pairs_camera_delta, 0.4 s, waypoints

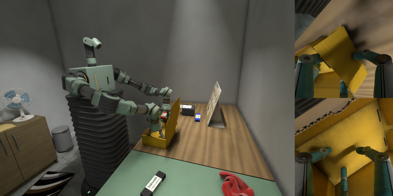R 77 277 959, 18 85 49, 98 -21 1, 70, tips 0 -43 145, 37 22 145, -37 21 145. L 148 193 1112, -4 100 4, 44 -2 90, 43, tips 0 34 134, 23 -14 133, -23 -14 133. Base. Camera 561, -7 -96 -28

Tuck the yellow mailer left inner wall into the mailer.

R: position x=-2 y=+17 z=+5 rotation rx=+0.9 ry=+0.3 rz=-0.3 grip=+7 thumb thumb_x=+0 thumb_y=+0 thumb_z=+2 index index_x=+0 index_y=+0 index_z=+0 middle middle_x=-11 middle_y=-2 middle_z=+2 | L: position x=-21 y=-1 z=-44 rotation rx=-0.7 ry=+0.2 rz=+0.6 grip=-16 thumb thumb_x=+0 thumb_y=-6 thumb_z=-2 index index_x=-5 index_y=+3 index_z=-2 middle middle_x=+5 middle_y=+3 middle_z=-2
